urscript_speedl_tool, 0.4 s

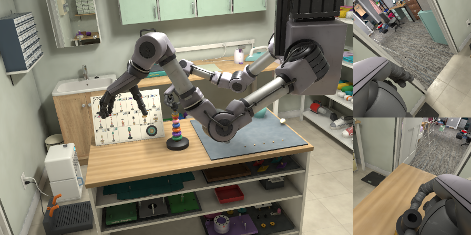R -64 659 1626, 15 92 -37, -96 5 -26, 12, tips 15 27 108, 22 62 109, 5 45 62, -12 43 55, -28 40 51. L -183 366 893, 0 100 0, 98 0 -18, 96, tips 15 12 123, 26 -105 124, 5 -106 125, -16 -106 122, -40 -102 103. Base. Camera 901, -3 41 91, 100 8 0

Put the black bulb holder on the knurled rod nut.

speedl(in_tool([-0.004, 0.001, -0.001, -0.83, 0.09, 1.89]), a=5) # right
rq_move(255) # right
set_thumb([0.000, 0.000, 0.000]) # right
set_index([0.000, 0.000, 0.000]) # right
set_middle([0.000, 0.000, 0.000]) # right
set_ring([0.000, 0.000, 0.000]) # right
set_little([0.000, 0.000, 0.000]) # right
speedl(in_tool([0.000, 0.000, 0.000, 0.00, 0.00, 0.00]), a=5) # left
rq_move(0) # left
set_thumb([0.000, 0.000, 0.000]) # left
set_index([0.000, 0.000, 0.000]) # left
set_middle([0.000, 0.000, 0.000]) # left
set_ring([0.000, 0.000, 0.000]) # left
set_little([0.000, 0.000, 0.000]) # left
set_base([0.000, 0.000, 0.000])
